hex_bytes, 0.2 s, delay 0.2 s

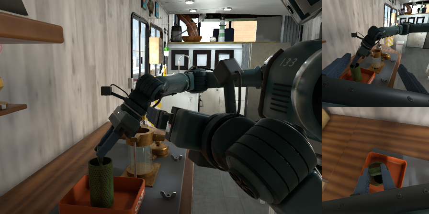R -155 237 593, -61 76 -22, -35 -1 94, 25. L 41 108 411, -29 7 95, 93 26 26, 110. Base. Camera 1316, 0 20 98, 100 0 0

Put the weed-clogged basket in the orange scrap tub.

800800800800800800994800800800800800800000800800800
